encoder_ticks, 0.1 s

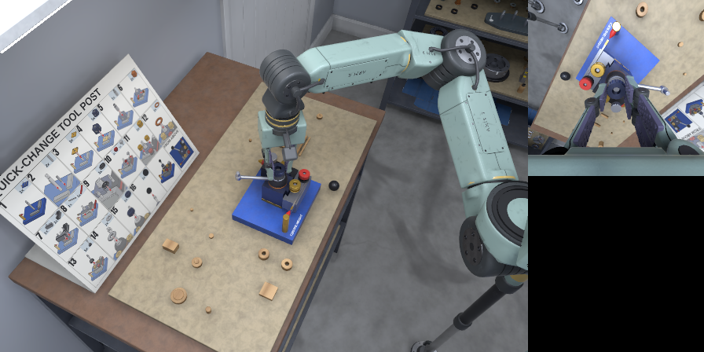R joints 56 113 -75 106 -64 97 -75, 670 16 148, 0 0 -100, 77 63 0, 27. Torso joints 584. Base. Camera 421 551 906, 28 -53 -80, -87 -48 1
2687,3334,1198,3249,1323,3157,1194,27,584,0,0,2048

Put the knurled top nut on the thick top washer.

2688,3339,1193,3248,1326,3152,1504,18,583,0,0,2048
